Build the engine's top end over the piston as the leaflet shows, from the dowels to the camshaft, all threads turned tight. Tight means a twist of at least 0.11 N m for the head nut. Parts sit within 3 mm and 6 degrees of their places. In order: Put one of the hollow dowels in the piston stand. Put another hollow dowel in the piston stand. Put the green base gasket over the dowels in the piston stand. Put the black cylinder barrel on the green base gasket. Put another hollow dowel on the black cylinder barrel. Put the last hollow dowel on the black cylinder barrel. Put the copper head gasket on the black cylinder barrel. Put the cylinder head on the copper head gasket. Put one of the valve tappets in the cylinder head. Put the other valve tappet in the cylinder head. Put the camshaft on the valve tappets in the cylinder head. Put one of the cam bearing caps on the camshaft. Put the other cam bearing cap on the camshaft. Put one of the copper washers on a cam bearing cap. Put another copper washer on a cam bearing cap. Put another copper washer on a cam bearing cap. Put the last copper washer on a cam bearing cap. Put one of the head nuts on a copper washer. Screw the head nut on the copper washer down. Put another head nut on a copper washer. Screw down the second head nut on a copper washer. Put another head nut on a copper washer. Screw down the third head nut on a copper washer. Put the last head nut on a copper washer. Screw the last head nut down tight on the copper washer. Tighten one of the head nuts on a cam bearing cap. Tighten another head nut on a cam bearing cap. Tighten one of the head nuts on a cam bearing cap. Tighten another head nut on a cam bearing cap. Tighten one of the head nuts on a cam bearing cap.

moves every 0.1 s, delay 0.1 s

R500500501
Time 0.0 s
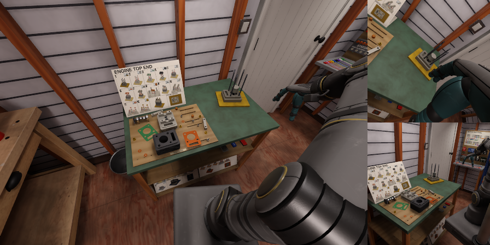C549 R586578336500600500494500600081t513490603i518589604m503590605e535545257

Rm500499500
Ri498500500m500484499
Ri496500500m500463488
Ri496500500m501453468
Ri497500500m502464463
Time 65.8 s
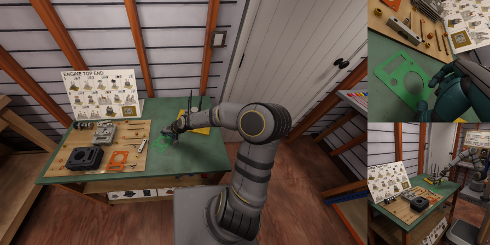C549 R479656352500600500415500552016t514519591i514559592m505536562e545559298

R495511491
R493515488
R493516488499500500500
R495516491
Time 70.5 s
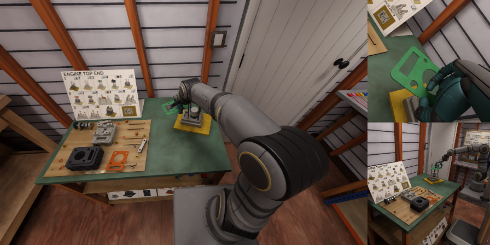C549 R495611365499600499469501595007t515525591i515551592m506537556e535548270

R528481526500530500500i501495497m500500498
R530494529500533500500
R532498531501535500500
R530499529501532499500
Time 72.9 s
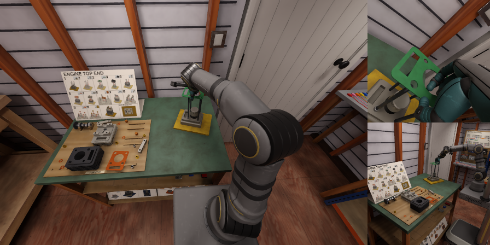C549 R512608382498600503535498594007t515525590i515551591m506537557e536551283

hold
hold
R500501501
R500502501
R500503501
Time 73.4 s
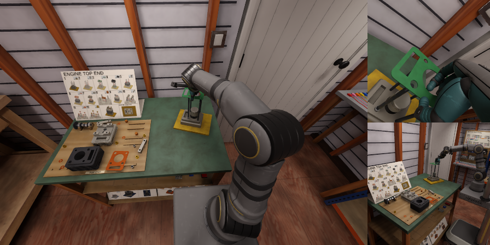C549 R512609382497600503535498594007t515525590i515551591m506537557e536551283

R501503500
R501503500
R501503500
hold
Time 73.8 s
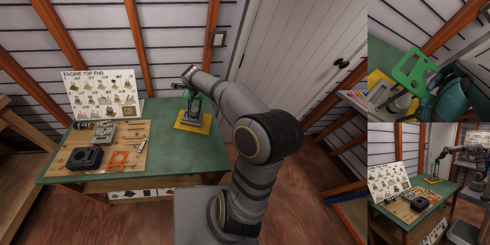C549 R512610382497600503535498594007t515525590i515551591m506537557e536551283

hold
hold
R501509500
R501519500
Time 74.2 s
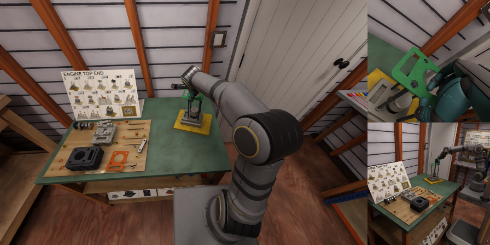C549 R512611382497600503535498594007t515525590i515551591m506537557e536551283

R501528500
R500532500
R500534500
R500534500
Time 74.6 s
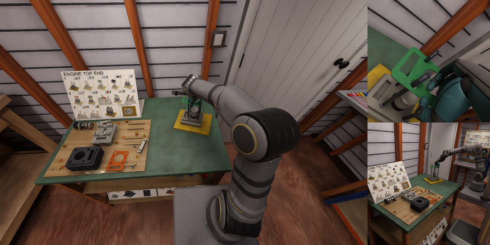C549 R512620382497600503535498594007t515525590i515551591m506537557e536552285

R501531501
R501527500
R501521500
R500515500
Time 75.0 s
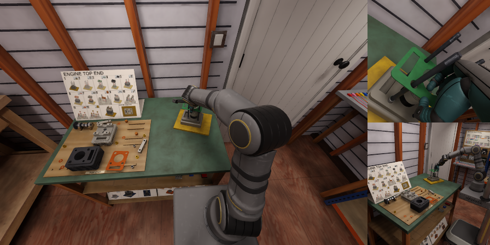C549 R512631382497600503535498594007t515525590i515551591m506537557e536553288

R501511500
R500509500
R501506500
hold
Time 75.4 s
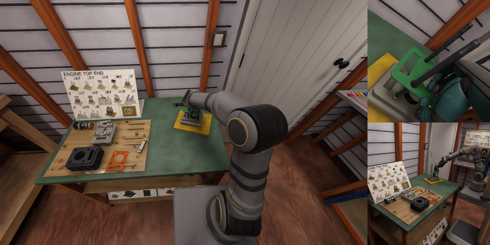C549 R512635382497600503535498594007t515525590i515551591m506537557e536554290

R501501501
hold
hold
Ri500498499
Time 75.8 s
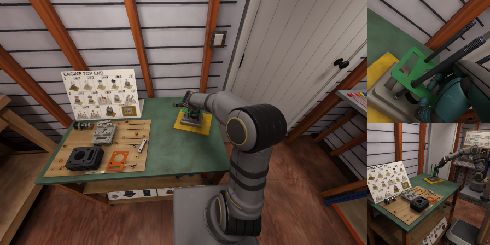C549 R512636382497600503535498594007t515525590i515551591m506537557e535554291

Rt500501500i500499500
Rt500499500i500501500
Rt500498500
Rt499495500i499506500m500500502
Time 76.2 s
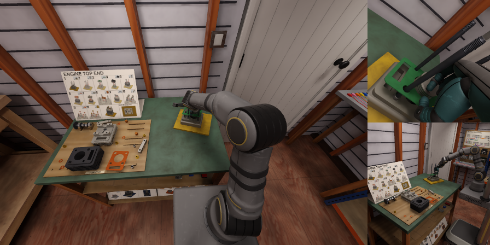C549 R512636382497600503535498594007t515525590i515551591m506537557e535554291

Ri499507500m500499504
Rm500499504
Rm500500503
R501499500m500500502
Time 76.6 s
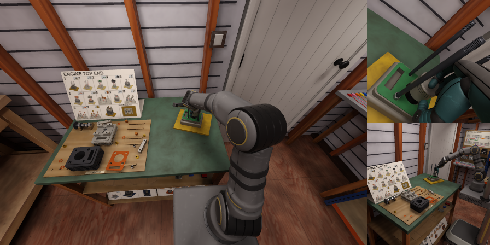C549 R512636382497600503535498594015t514520590i514558591m506536561e535554291

R501494500
R500488500
R500480500
R500473500
R501464500
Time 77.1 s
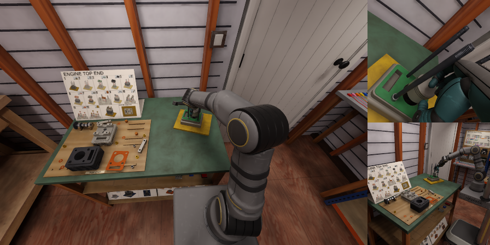C549 R512632382497600503535498594015t514520590i514558591m506536562e536554289

R501458500
R501454500
R500455500
R500461500
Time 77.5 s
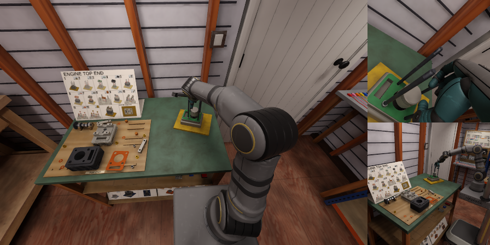C549 R512619382497600503535498594015t514520590i514558591m506536562e536552285

R501469500
R501481501
hold
R501498501500500499500
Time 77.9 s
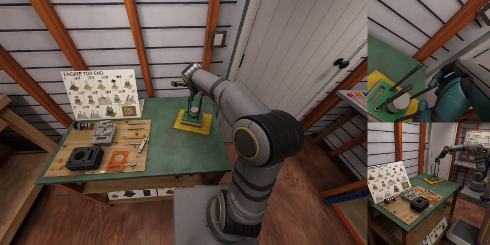C549 R512607382497600503535498594015t514520590i514558591m506536562e536551282

hold
hold
R500495500
R500490500
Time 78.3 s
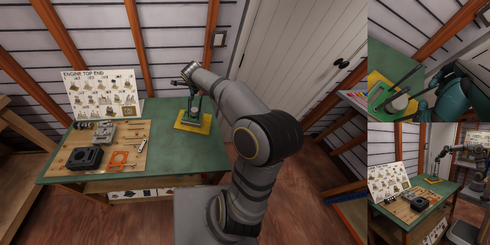C549 R513607382498600503535498594015t514520590i514558591m506536562e536551282

R500490500
hold
hold
hold
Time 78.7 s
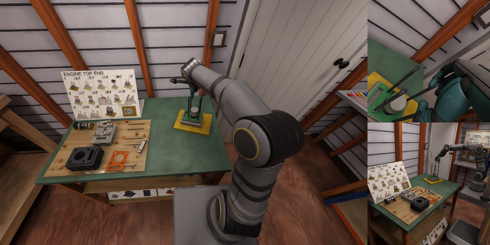C549 R512604382498600503535498594015t514520590i514558591m506536562e536551282

hold
Rt501498503i500503505m500500504
Rt501491511i500513512m499503518
Rt500479514i501524513m498520536
Rt500476509i503525506m498546537
Rt499480502i504516500m499545524
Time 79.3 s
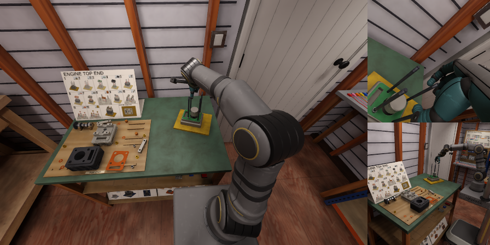C549 R512604382498600503535498594033t515511601i514573604m504539582e536551282

Rt499489499i503507499m500534507
Rm500516500
Rt499497500
hold
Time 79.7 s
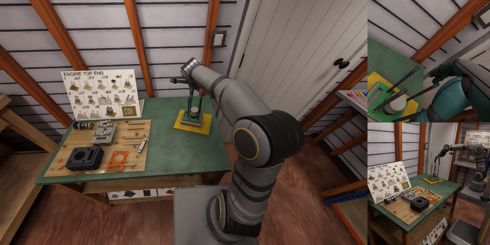C549 R512604382498600503535498594081t513491604i518589604m503587605e536551282

hold
R492499497501496500500t500505501i500495501m500495500
R481498492501490500500t500506501
R466499486502483499500t500506501i500495501m500495500
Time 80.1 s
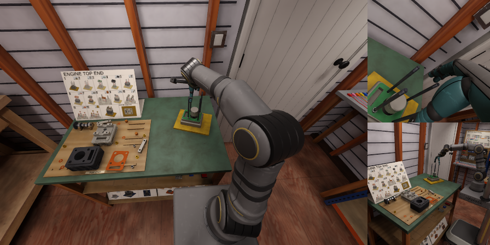C549 R512604382498600504534497594081t513490603i518588605m503588605e536551282

R456501481503478499500i500495500m500495500
R446506477503473499500
R439511473504470499500t500502500
R436514472504468499500t500502500
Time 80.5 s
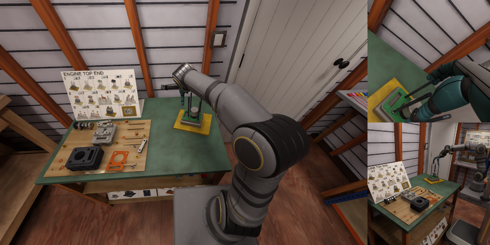C549 R498604376498600506510494599072t513496604i517580605m503581605e534549277

R434516471504467500500
R435516472504467501500t500497499i500499500m500499500
R434516472504466502500t500503500i500497500m500498500e499502510
R435516472504467502500t500501500i500501500m500499500e499504517
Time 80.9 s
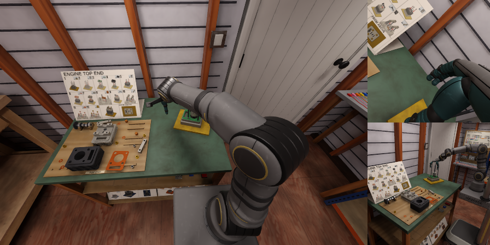C549 R475610366496599510471489595070t513498605i517580605m503581605e533549275

R435516472504467502500e499507524
R435516472504467502500i500502500m500501500
R435515472503466503500
R435515473503466504500
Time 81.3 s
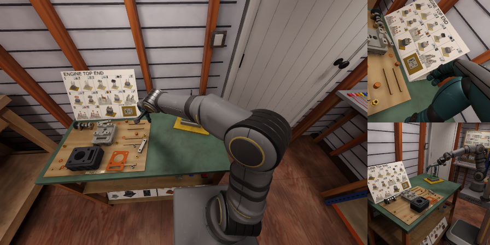C549 R451615356490599512436484575068t513499605i517580605m503580605e532551283

R435516473503467504500
R435516473503467504500
R435516473502467504500
R435515473502466505500
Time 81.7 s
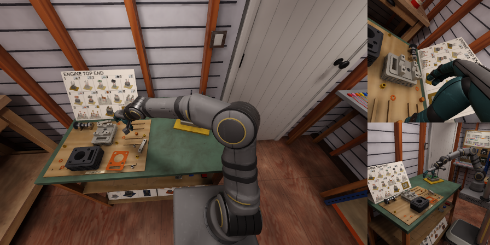C549 R428621345482598510412479543069t513499605i517580605m503580605e528559298

R435515474502467505500
R436515475501467505500
R439515476501469505500
R447514479500473504500
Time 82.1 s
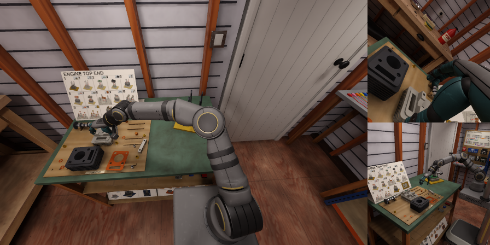C549 R404626335474596504404474505069t513499605i517580605m503580605e517578313

R457514483500478504500
R473515489500485503500
R487516494
R497511499
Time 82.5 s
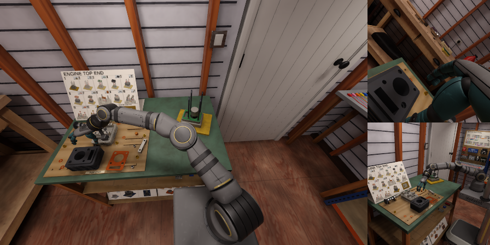C549 R388631328470595495407470477069t513499605i517580605m503580605e499597312

hold
R501501501500500500500
hold
R501499500
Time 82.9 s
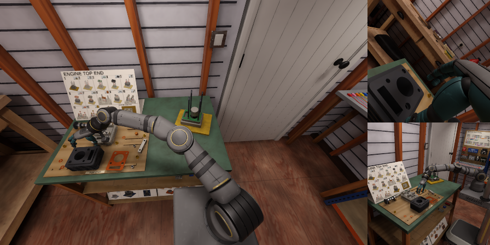C549 R387634328469595495408469475069t513499605i517580605m503580605e498600312

R501500499
R503505495
R505511490
R507515487
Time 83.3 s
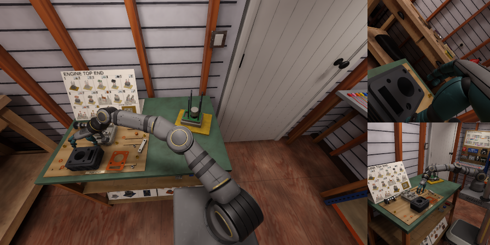C549 R387635327470595495408469475069t513499605i517580605m503580605e498600312

R506517487
R504517492
R502517496
R501517499
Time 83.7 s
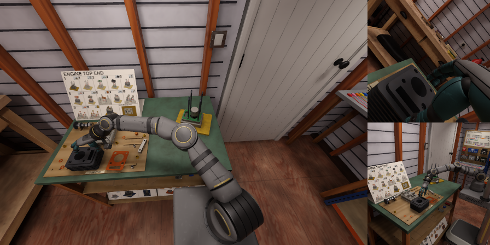C549 R389641323470595495408469475069t513499605i517580605m503580605e502599315

R501517500
R501517500
R501516500
R501513500
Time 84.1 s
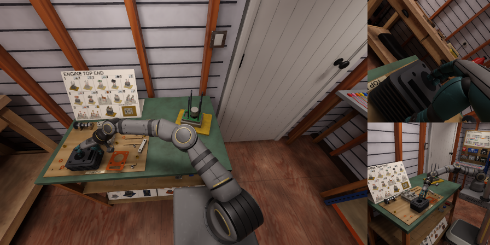C549 R389647323470595495408469475069t513499605i517580605m503580605e502602315

R501510500
R501505500
R501502500
hold
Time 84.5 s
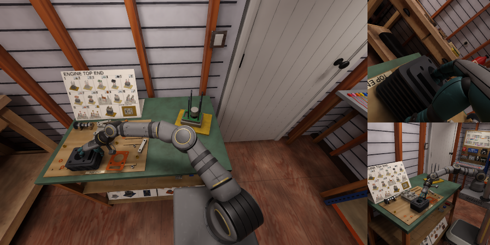C549 R389651323470595495408469475069t513499605i517580605m503580605e502604315

Rt500502500i500497500m500497500
Rt500504500i500495500m500495500
Rt500504500i500495500m500495500
Rt500504500i500495500m500495500
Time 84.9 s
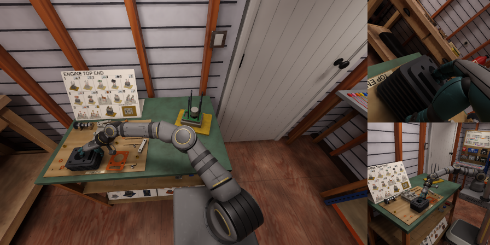C549 R389651323470595495408469475063t513502605i517577605m503577605e502604315

Rt500504500i501500500m500495500
Rt500504500i500501500m500495500
Rt500504500m500495500
Rt500504500i500496500m500499500
Rt500516499i500488500m500495499
Rt501528496i500481499m500491499
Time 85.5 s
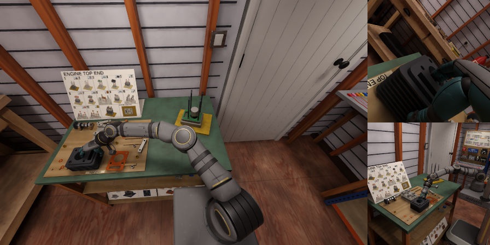C549 R389651323470595495408469475056t513505605i517576605m503572605e502604315

Rt502532494i500480498m500488498
Rt502532493i500479498m500486498
Rt502532493
hold
Rm500487497
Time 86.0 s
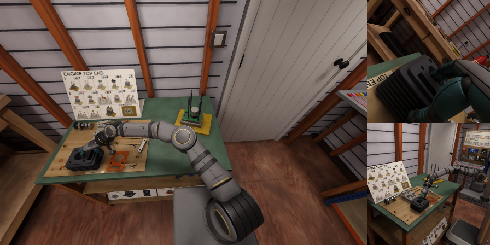C549 R389651323470595495408470475051t513508605i517571605m504571605e502604315

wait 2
R501496500
R501493500
R501490500
R501487500
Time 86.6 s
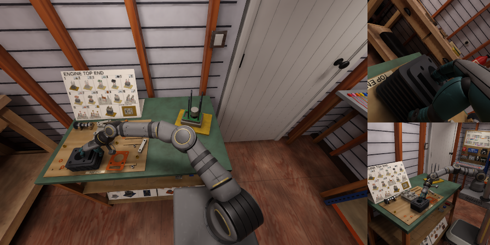C549 R389651323471595495408470475051t513508605i517571605m504571605e502603315

R501483500e502497501
R501479500
R502477500i500483497
R502477500
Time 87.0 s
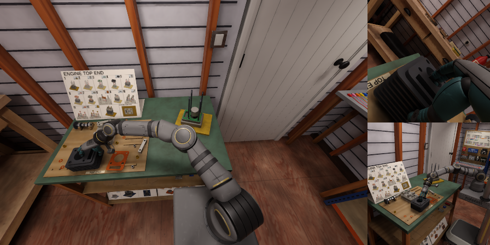C549 R389648323471596495408471475051t513506605i517569606m504570605e502602315

R502477500t503535492i500484497
R502483500
hold
hold
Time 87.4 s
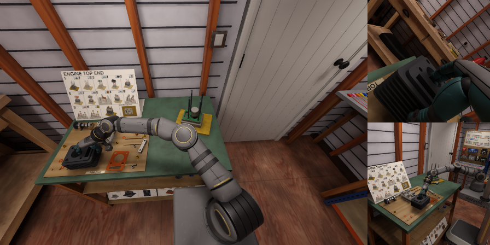C549 R389642323471596495408471475051t513506605i517569606m504570605e502600314

hold
hold
R502494500499500503500
R502493500
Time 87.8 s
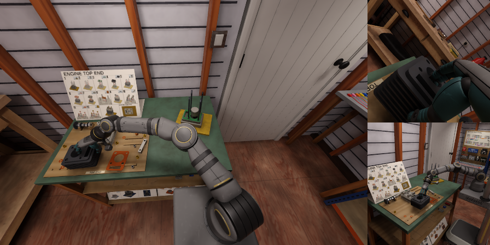C549 R389642323471596495408471475051t513506605i517569606m504570605e502600314

hold
hold
R502494499500500503500
hold
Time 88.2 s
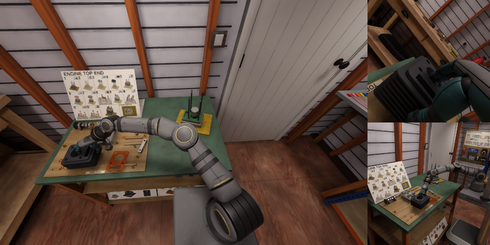C549 R389642323471595494408470475051t513506605i517569606m504570605e503600315

hold
R502493500
R501489500e500495500
R501482500e499487500
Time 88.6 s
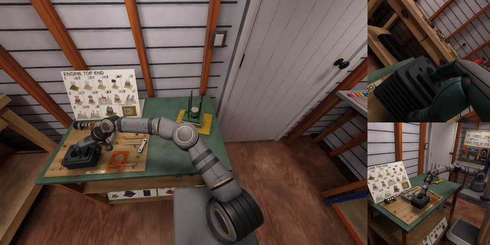C549 R389642323470595495408470475051t513506605i517569605m504570605e503600315

R502473500e500478500
R502465500e500474500
R502466499e501475500
R502471499e501479501
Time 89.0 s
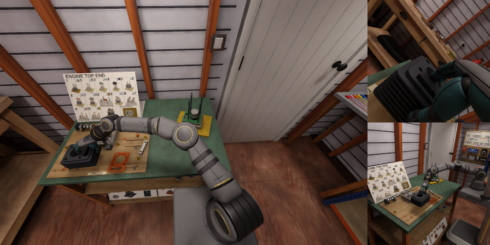C549 R390638326470595495408470475051t513506605i517569605m504570605e504596317

R502476499e501482502
R502475500e501481502
R502474500e501480501
R502475500e501481501
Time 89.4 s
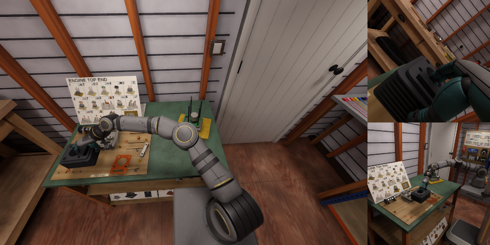C550 R387639326470595495408470475051t513506605i517569605m504570605e501598317

R502477500e500482501
R502476500e500482501
R502480500e501484502
Re501489502
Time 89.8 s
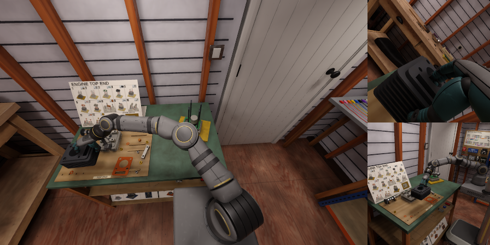C549 R388638324470595495408470475051t513506605i517569605m504570605e502596315

hold
Re501499502
hold
R502493499
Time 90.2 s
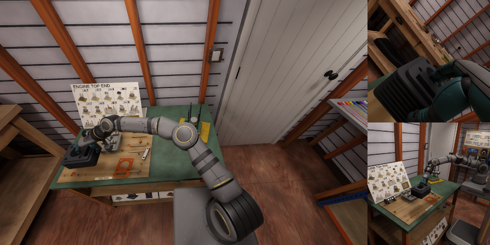C549 R390641325470595495408470475051t513506605i517569605m504570605e504598316

hold
B500502500
B500510500
B501522500
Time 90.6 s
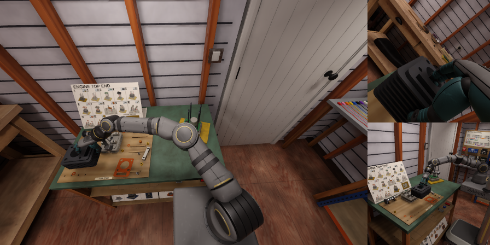C549 R390643323470595495408470475051t513506605i517569605m504570605e504601315

B502535500
R499495500499500502500 B502547500
B502556500
Rt504534493 B503562499
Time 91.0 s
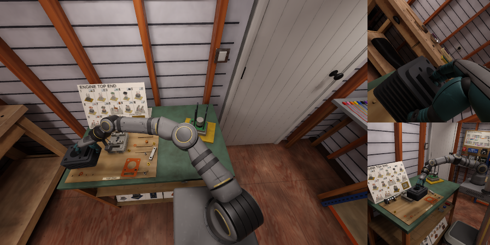C549 R388641326470595495408469475051t513506605i517569605m504570605e501598317

B503566499
Rt504535492m499489497 B503567500
B502565500
B502559500
